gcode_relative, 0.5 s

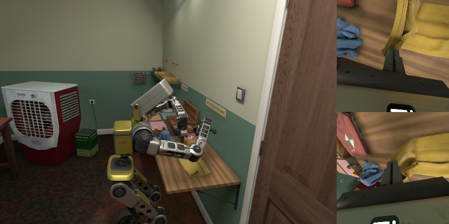R 475 78 893, -10 46 -88, 1 -89 -46, 3. L 354 84 902, 8 25 -96, 1 -97 -25, 2. Base. Camera -30 -1246 1570, 19 93 -31, 98 -19 3

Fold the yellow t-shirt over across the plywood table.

T1 G91 G1 X1.2 Y-40.1 Z22.3 A2.1 B0.1 C0.0 S0.0
T2 G91 G1 X2.2 Y-41.7 Z22.7 A1.8 B0.0 C0.0 S4.3
